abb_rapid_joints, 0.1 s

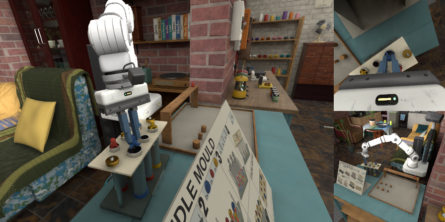R joints 57 40 68 5 66 -34, 443 -559 207, 13 -6 -99, -42 -91 0, 12. Torso joints 502. Base. Camera 667 -841 416, -38 84 -39, 92 40 -5
MoveAbsJ [57.1,40.0,67.5,4.9,65.7,-34.3], vmax, fine, tool0;
g_MoveTo 11.6;
Set_torso [501.6];
Set_base [0.0,0.0,0.0];

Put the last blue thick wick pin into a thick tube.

MoveAbsJ [57.1,40.5,68.2,5.0,64.6,-34.4], vmax, fine, tool0;
g_MoveTo 0.0;
Set_base [0.2,0.0,0.0];
